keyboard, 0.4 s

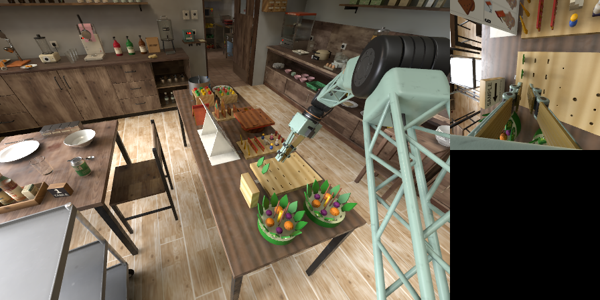R 303 662 729, -43 89 -16, 85 46 25, 17. Base. Camera 788, 0 64 77, 100 0 0

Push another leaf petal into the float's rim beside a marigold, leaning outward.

> a28 f25 w12 q2
